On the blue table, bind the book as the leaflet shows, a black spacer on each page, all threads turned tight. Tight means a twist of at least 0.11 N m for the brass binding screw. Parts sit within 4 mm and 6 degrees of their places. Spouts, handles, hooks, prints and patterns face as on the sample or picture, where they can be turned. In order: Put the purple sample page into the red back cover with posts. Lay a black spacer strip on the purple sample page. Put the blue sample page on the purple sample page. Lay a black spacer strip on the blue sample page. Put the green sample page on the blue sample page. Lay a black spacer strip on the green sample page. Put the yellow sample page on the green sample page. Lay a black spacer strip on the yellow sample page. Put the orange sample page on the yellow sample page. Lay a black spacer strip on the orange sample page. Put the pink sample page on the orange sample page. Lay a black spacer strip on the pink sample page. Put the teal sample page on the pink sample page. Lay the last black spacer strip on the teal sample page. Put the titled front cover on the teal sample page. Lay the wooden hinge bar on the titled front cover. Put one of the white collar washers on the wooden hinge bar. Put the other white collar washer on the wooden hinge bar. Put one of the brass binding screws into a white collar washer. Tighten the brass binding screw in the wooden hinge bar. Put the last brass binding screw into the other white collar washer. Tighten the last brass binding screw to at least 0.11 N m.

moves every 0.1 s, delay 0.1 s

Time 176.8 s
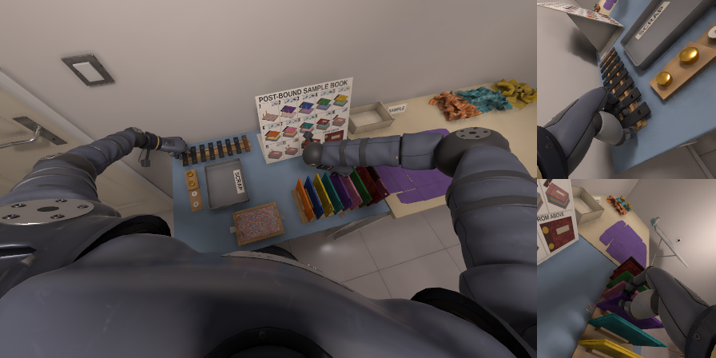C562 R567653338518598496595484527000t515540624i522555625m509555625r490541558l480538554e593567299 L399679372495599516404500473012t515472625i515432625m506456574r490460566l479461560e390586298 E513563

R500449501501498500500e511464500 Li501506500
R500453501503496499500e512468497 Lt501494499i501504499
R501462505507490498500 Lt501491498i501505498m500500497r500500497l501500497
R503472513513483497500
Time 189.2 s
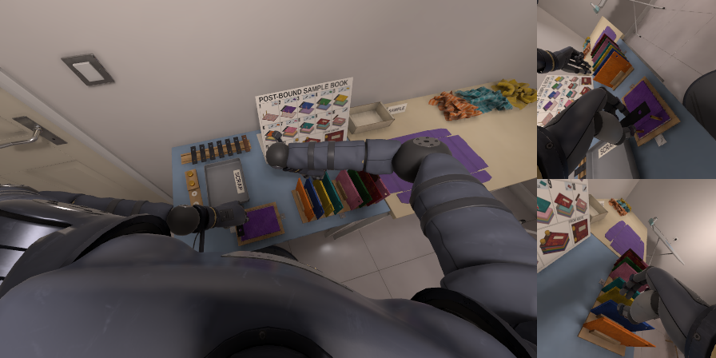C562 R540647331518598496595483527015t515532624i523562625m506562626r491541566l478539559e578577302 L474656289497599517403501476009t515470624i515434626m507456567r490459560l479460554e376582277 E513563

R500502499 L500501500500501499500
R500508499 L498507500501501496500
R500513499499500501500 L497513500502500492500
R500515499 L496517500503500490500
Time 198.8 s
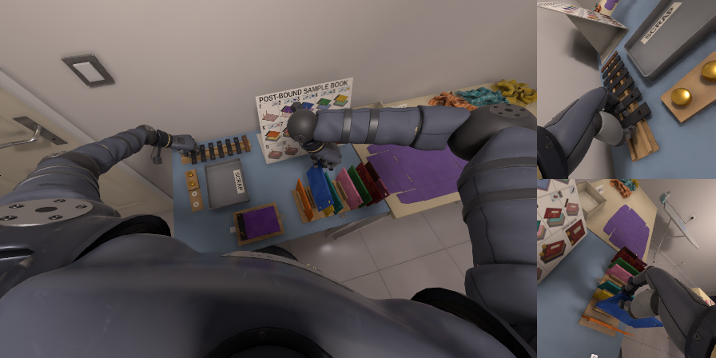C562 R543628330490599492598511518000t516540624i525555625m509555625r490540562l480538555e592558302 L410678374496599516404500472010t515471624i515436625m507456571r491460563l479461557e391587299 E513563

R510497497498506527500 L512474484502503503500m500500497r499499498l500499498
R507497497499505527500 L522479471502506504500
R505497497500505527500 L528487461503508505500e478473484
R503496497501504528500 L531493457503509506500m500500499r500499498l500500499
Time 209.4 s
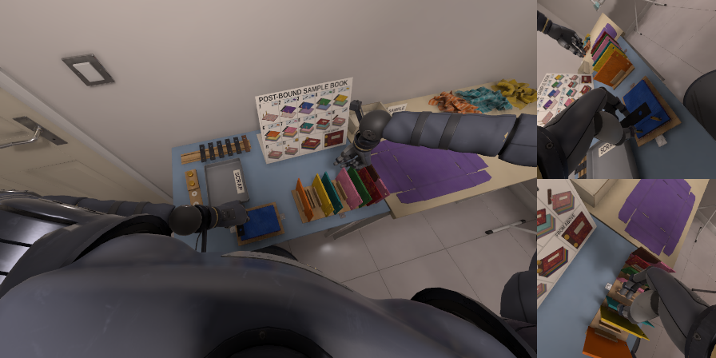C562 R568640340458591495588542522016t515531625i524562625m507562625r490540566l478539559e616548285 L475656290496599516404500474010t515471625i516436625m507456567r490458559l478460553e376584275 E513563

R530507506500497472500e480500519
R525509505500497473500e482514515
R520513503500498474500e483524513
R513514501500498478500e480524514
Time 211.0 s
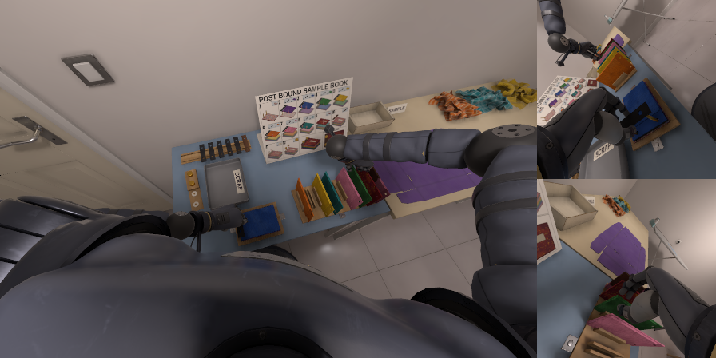C562 R586655343518598495595484527016t515531625i524562625m507562625r490540566l478539559e601563296 L473663289511597520405516475010t515471625i516436625m507456567r490458559l478460553e374582270 E513563

R500509500 L499509500
L499506500
L501503500
hold
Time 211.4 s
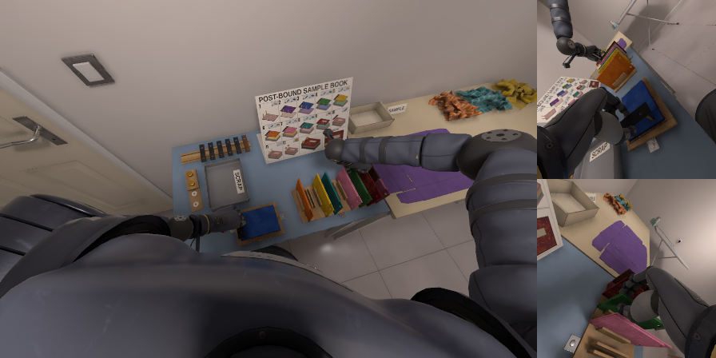C562 R586658343518598495595484527015t515532624i524562625m507562625r490540566l478539559e600565296 L473666289516596521406521475010t515471625i516436625m507456567r490458559l478460553e374584265 E513563

L501501501
L501501501
Rt500498500 L501502500499500501500
Rt501497500 L500504500499500503500
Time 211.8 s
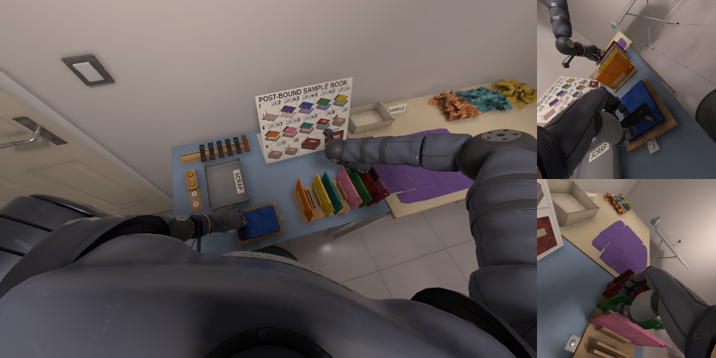C562 R586658343518598495595484527015t515533624i524562625m507562625r490540566l478539559e600565296 L474667289516596521405521475010t515471625i516436625m507456567r490458559l478460553e374585266 E513563

L500510500
L500516500500500499500
Rt501496501 L499519499500500497500
L499517499501500498500
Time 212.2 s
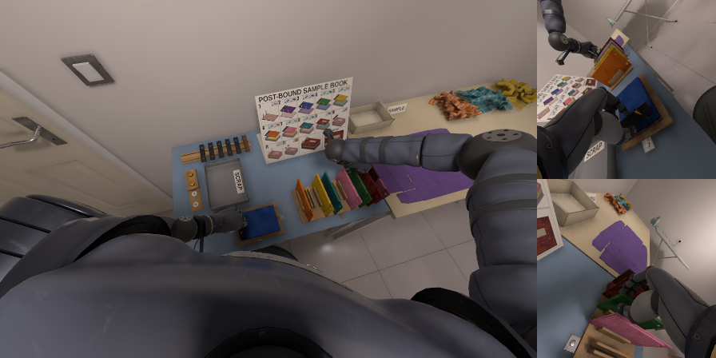C562 R586658343518598495595484527015t515533624i524562625m507562625r490540566l478539559e600565296 L474672289515597520405520475010t515471625i516436625m507456567r490458559l478460553e376587266 E513563

L499511499501500499500
Rt500496501
hold
Rt500496501
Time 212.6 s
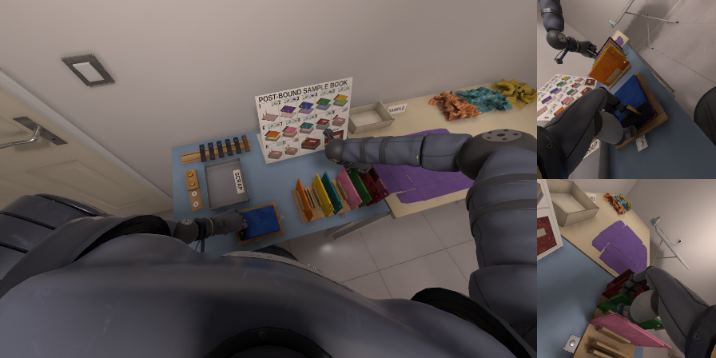C562 R586658343518598495595484527016t515531624i524562625m507562625r490540566l478539559e600565296 L473675289516596521406522475010t515471625i515436625m507456567r490458559l478460553e377590262 E513563

Lt500495498i500504499
Lt500498500i500501500
Lt500501500i500499500
Lt500502500i500498500
Lt500503500i500496500
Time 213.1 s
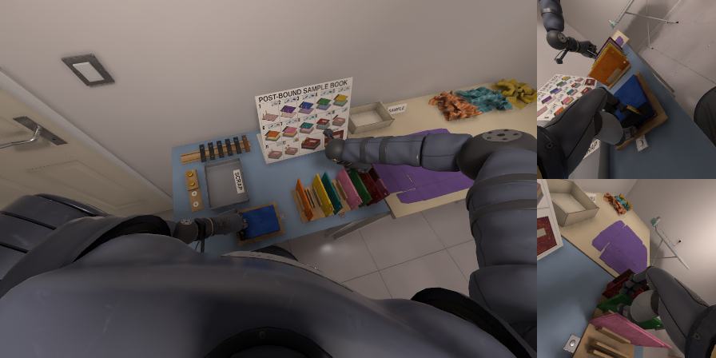C562 R586658343518598495595484527016t515531625i524562625m507562625r490540566l478539559e600565296 L473676289516596521406522475012t515472625i515435625m507456567r490458559l478460553e377590262 E513563

Lt500504500i500495500
Lt500505500i500494500m500500502r500501503l500500502
Li500494500m500500505r500502503l500500503
Lm500500506r500502503l500500503
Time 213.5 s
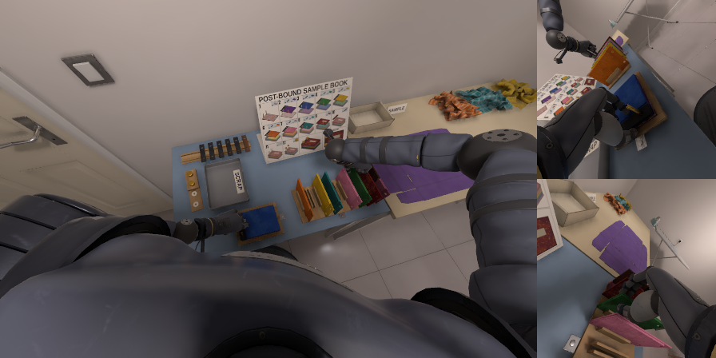C562 R586658343518598495595484527016t515531625i524562625m507562625r490540566l478539559e600565296 L473676289516596521406521475020t515477625i515428625m507457569r490460561l478460555e377590262 E513563

Li500501500r500501503
L500497500i500502500m499500502l500500502
L500487500m499500501r500500502
L500476501m500500501r500500502
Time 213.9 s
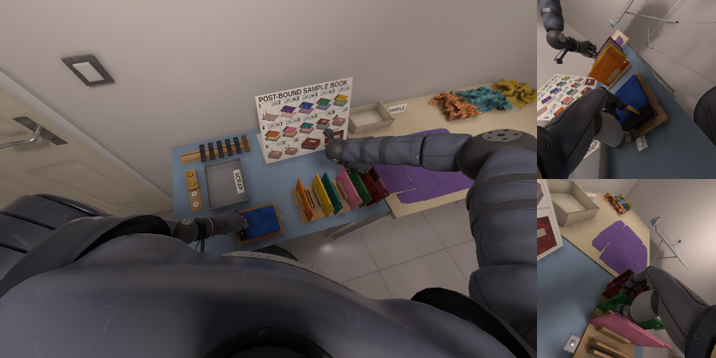C562 R586658343518598495595484527016t515531625i524562625m507562625r490540566l478539559e600565296 L473675289516596521406521475020t515478624i515428625m506457573r490461564l478460558e377590262 E513563

Rt501497500 L499470502
L497469505r500499501l501501502
L492478516498497503500r500499501
L487488529496495507500l500501501
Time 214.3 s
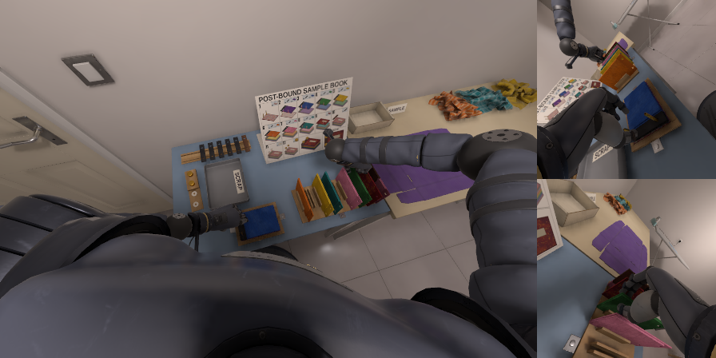C562 R586658343518598495595484527016t515532624i524562625m507562625r490540566l478539559e600565296 L473662291516597521406521474020t515478624i515428625m506457574r490460566l479460559e373582266 E513563

Rt500496500 L483494539494493511500
L480497545493491513500
Rt500495501 L477499547494491512500l501500500
L476500548495493510500
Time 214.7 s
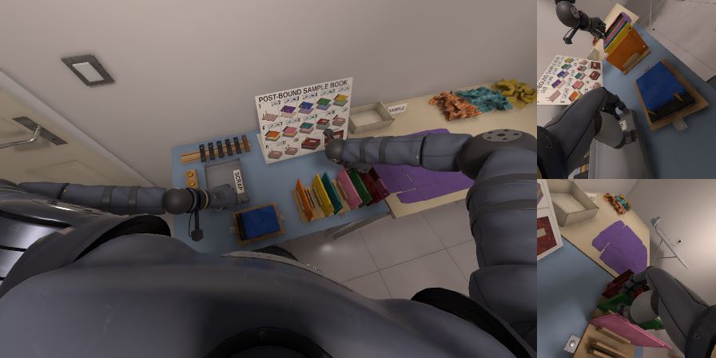C562 R586658343518598495595484527015t515532624i524562625m507562625r490540566l478539559e600565296 L464660308498599513407503463020t515478624i515428625m506457574r490460566l478461560e373576277 E513563

L474501549496495508500
L473502548497496507500
L473503548497497505500
Rt500496501 L473505547498498504500
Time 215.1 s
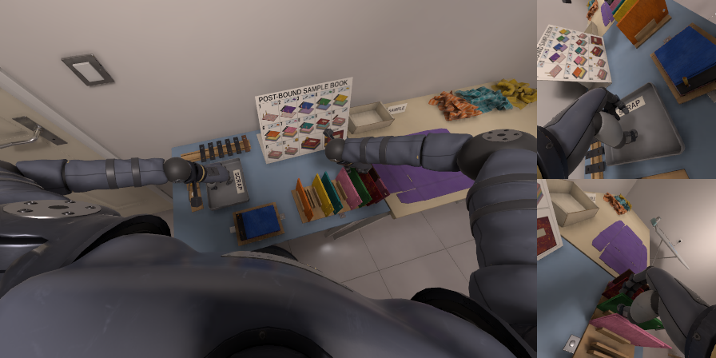C562 R586658343518598495595484527016t515531624i524562625m507562625r490540566l478539559e600565296 L452661328485599507411490456020t515478624i515428625m506457574r490460566l479461560e374572284 E513563

L472505547499499503500
L471506546500501502500
L471506547
L470507546501503500500
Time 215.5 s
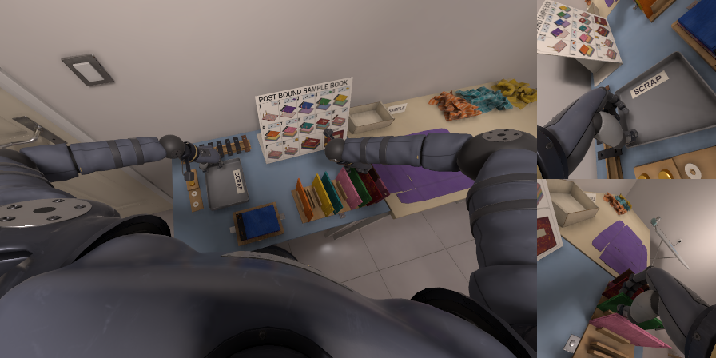C562 R586658343518598495595484527016t515531624i524562625m507562625r490540566l478539559e600565296 L440663349481598506411486456020t515478624i515428625m506457574r490460566l479461560e377571290 E513563

L469509545502505498500
L469510543503506496500
L469511540504509494500
L471513536506511493500
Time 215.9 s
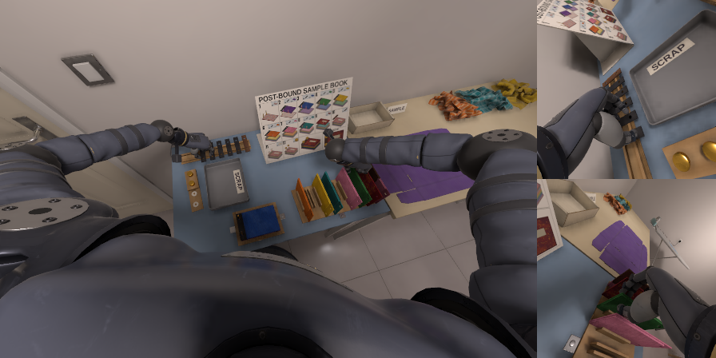C562 R586658343518598495595484527016t515531625i524562625m507562625r490540566l478539559e600565296 L427667368486599509408490462020t515478624i515428625m506457574r490460566l479461560e381575295 E513563

L478513526505508494500
L486511516503505496500
L493507507
L498503502501501500500
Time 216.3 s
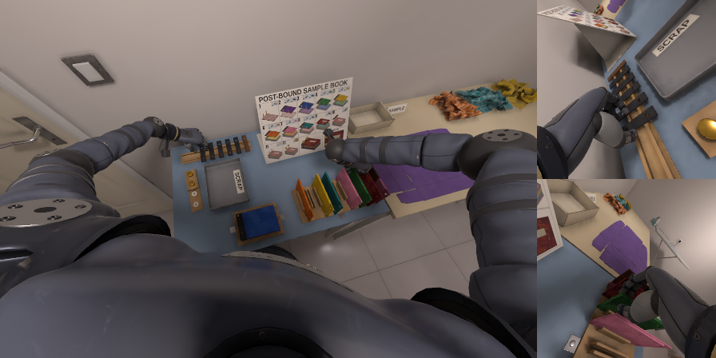C562 R586658343518598495595484527016t515531624i524562625m507562625r490540566l478539559e600565295 L420672378496599516404500472020t515478624i515428625m506457574r490460566l479461560e389585299 E513563

hold
Rt501497500
Rt501503500i500497500m500495500 Lt500497500i499503500
Rt500505500i500496500 L500504499t500496499i500503499r500500499l500500499
Ri500496500m500494500 L500508499t500498500i500502500r499500500l500500499
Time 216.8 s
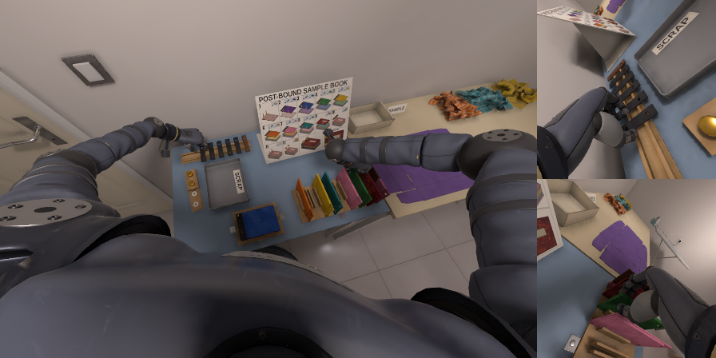C562 R586658343518598495595484527012t515533624i524561625m507560626r490540566l478539559e600565296 L419672378495599516404500473018t515476624i515430625m507457574r490460566l479461560e390585299 E513563

Rt500504500i500495500m500494500 L501510499501500500500t500497500i500503500r500500499
Rt500505500i500496500m500494500 L501510499t500500501i500500501r500500501l500500501
Ri500495500m500500499 L501510499t500497500i500503500r501500500l501500500
Rt500499500i500495500 L500510499t500501500i500499500l500500501
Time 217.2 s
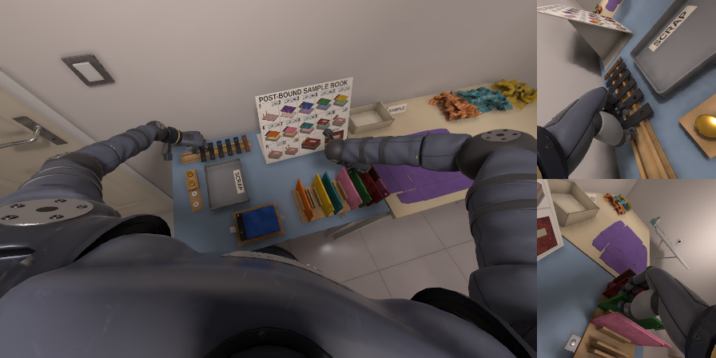C562 R586658343518598495595484527003t515537625i524556625m507555627r490540566l478539559e600565296 L420677378495598517404500472015t515474625i515431625m507457574r490460566l479461559e392588299 E513563

Rt500507498i499497499m499494498
Rt502520492i497492496m499488495r500500498l501500498 Li500499500r499500500
Rt504531486i496487493m498484492r500500497
Rt504533484i496485493m498483491r500500497l501500497 L500500500t500501500
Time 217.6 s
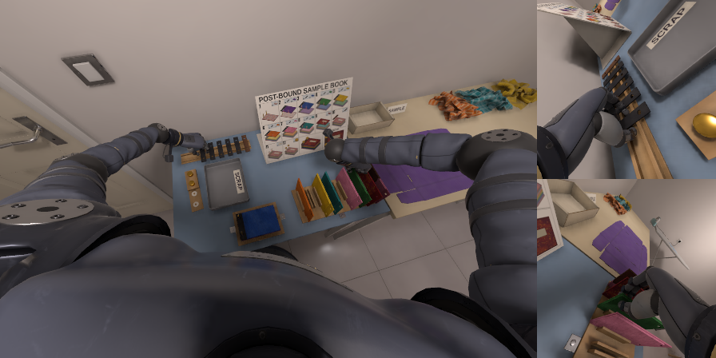C562 R586658343518598495595484527001t515538624i524554625m507554626r490540565l479539558e600565296 L420679378495598517404500472016t515474624i515431625m507457574r490460566l479461560e393590300 E513563

Rt504532484r500500498l501499496
hold
hold
Rm496483490
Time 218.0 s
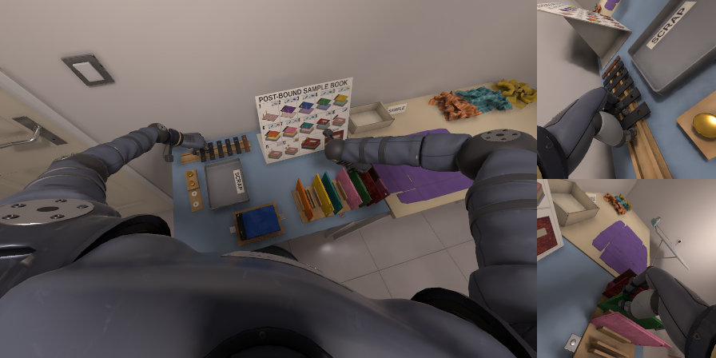C562 R586658343518598495595484527000t515539624i522554625m509554626r490540562l479538555e600565296 L420679378495598517404500472016t515475624i515431625m507457574r490460566l478461560e393590299 E513563

hold
hold
hold
hold
hold
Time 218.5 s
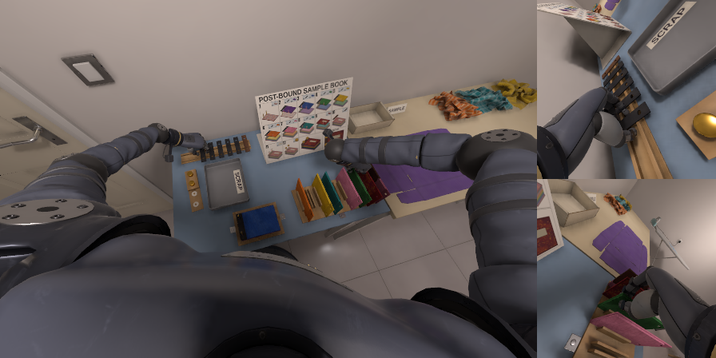C562 R586658343518598495595484527000t515539624i521554625m507554626r490540562l479538554e600565296 L420679378495598517404500472016t515475624i515431625m507457574r490460566l478461560e393589300 E513563

hold
R500486499 Lt500495500i499504500
R500470499
R500456500e511472498 Lt500495500i500505500
R500450500500500501500e513466496 Lt501495500i501505500
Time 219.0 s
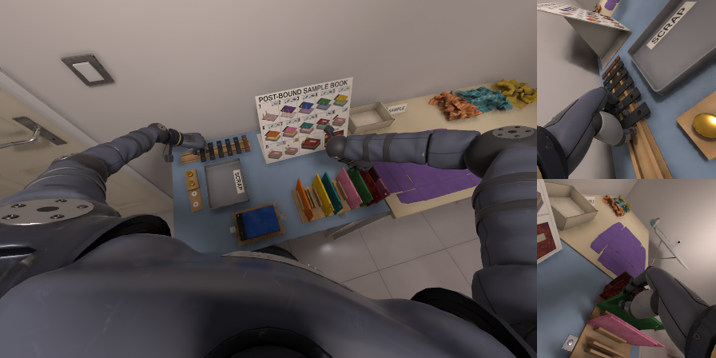C562 R586652343518598495595484527000t515539624i521554625m507554626r490540562l479538554e602562295 L420679378495598517404500472012t515472624i515434625m507457574r490460566l478461560e393589299 E513563

R501449500500501504500e517467491 Lt501498499i501503499l500500499
R503454498499501507500e521472486 Lt501494498i501506498m500500498r500499498l500500497
R508468492497502515500e530479474 Lm500500497r500500497l501500497
R511482486497502523500e537489464 L501498500i500506499m500500497r500500497
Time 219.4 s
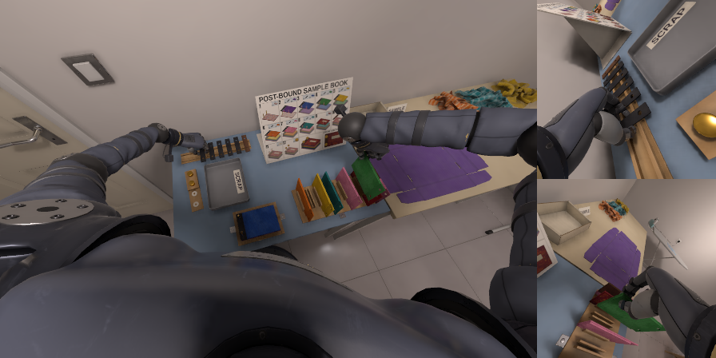C562 R586631343513599495596489527000t515539624i521555625m507554626r490540562l479538554e609548291 L420679378495598517404500473010t515471624i515435625m507456574r490460565l478461559e393589300 E513563

R511491482498502527500 L502488498t500494499m500500497r500500497l501499498
R507494479499502528500 L504477494500500501500e480480494
R502496477500501528500 L510477482502503502500m500500497r500499497l500500498
R498496478502501527500 L517482469504506503500m500500497l500500498
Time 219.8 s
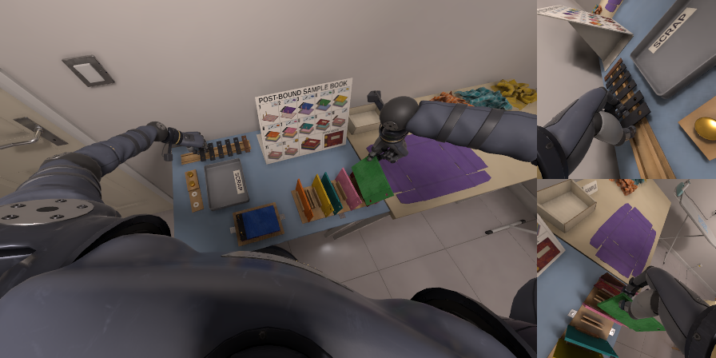C562 R588626335476597492594525524000t515539624i521555625m507554626r490540562l479538554e625546274 L420674377495598517404499473010t515471624i515436626m507456570r490460562l479460556e389586298 E513563

R494496478502501527500e522503456 L522489459506508505500
R491497477503501527500e517504458 L525494455506509505500
R488497479504501527500e514506459 L526498453504508503500
R485499479504502527500 L524499453503506502500
